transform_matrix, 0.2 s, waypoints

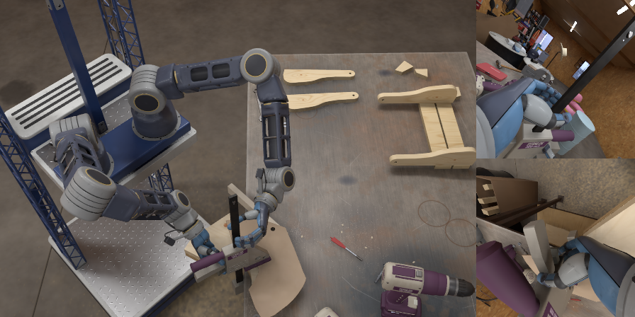R 715 -45 100, 100 9 0, 0 0 -100, 28, tips 15 13 104, 13 69 106, 5 38 53, -9 36 47. L 733 -2 251, -29 -96 0, -96 29 0, 30, tips 13 -18 104, 17 -60 105, 3 -61 105, -11 -61 102. Camera 1280 -451 1460, -47 41 -79, 69 72 -4
right matrix: 0.091 -0.003 0.996 0.715 -0.996 -0.005 0.091 -0.045 0.005 -1.000 -0.003 0.100; gripper: 0.028; thumb: 0.015 0.013 0.104; index: 0.013 0.069 0.106; middle: 0.005 0.038 0.053; ring: -0.009 0.036 0.047
left matrix: 0.000 -0.958 -0.288 0.733 -0.002 0.288 -0.958 -0.002 1.000 0.000 -0.002 0.251; gripper: 0.030; thumb: 0.013 -0.018 0.104; index: 0.017 -0.060 0.105; middle: 0.003 -0.061 0.105; ring: -0.011 -0.061 0.102

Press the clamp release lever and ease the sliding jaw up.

right matrix: 0.090 -0.002 0.996 0.715 -0.996 0.001 0.090 -0.045 -0.001 -1.000 -0.002 0.101; gripper: 0.012; thumb: 0.016 0.046 0.094; index: 0.018 0.029 0.091; middle: 0.005 0.037 0.053; ring: -0.008 0.036 0.047
left matrix: 0.001 -0.958 -0.287 0.733 -0.002 0.287 -0.958 -0.002 1.000 0.001 -0.002 0.251; gripper: 0.010; thumb: 0.013 -0.026 0.104; index: 0.017 -0.047 0.105; middle: 0.003 -0.049 0.105; ring: -0.011 -0.047 0.102
